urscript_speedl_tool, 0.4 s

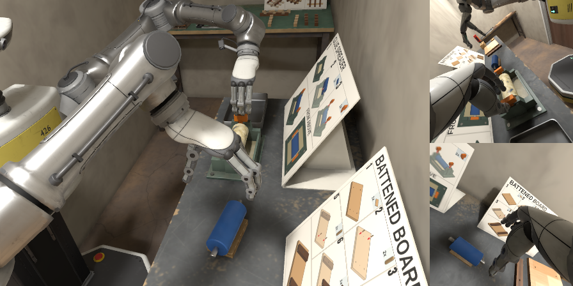R -26 399 453, 0 100 0, 95 0 -30, 104, tips 9 -10 133, 25 112 135, 7 113 135, -11 113 131. L 33 489 866, -2 99 -12, 20 12 97, 29, tips 15 -28 135, 25 -73 135, 6 -74 135, -11 -75 131. Camera 611, -5 58 82, 100 9 0

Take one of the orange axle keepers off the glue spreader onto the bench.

speedl(in_tool([0.000, 0.000, 0.000, 0.00, 0.00, 0.00]), a=5) # right
rq_move(0) # right
set_thumb([0.000, 0.000, 0.000]) # right
set_index([0.000, 0.000, 0.000]) # right
set_middle([0.000, 0.000, 0.000]) # right
set_ring([0.000, 0.000, 0.000]) # right
speedl(in_tool([-0.002, 0.005, 0.049, 0.01, 0.00, 0.03]), a=5) # left
rq_move(182) # left
set_thumb([0.000, 0.000, 0.000]) # left
set_index([0.000, 0.000, 0.000]) # left
set_middle([0.000, 0.000, 0.000]) # left
set_ring([0.000, 0.000, 0.000]) # left
